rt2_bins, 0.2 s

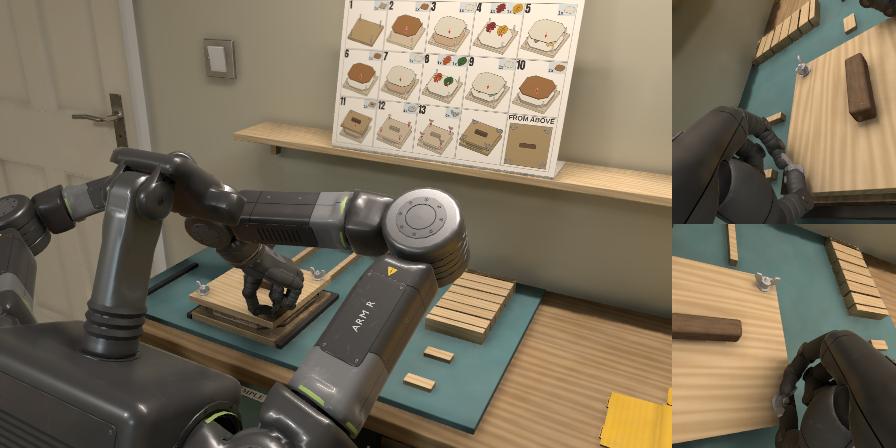R 452 3 63, -2 13 -99, 83 -55 -9, 1, tips 10 35 106, 20 57 107, 6 45 63, -10 43 56, -22 42 51. L 606 149 64, 13 -12 -98, -39 90 -17, 0, tips 29 -36 106, 20 -59 110, 6 -45 63, -10 -43 56, -22 -41 51. Base. Camera -238 -512 578, 80 46 -39, 49 -87 -1

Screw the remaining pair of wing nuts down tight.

0 128 128 128 128 125 145 254 126 126 130 128 130 130 128 128 128 128 128 128 128 128 128 127 127 128 125 130 146 255 130 128 129 128 127 129 128 128 128 128 128 128 128 128 128 128 128 128
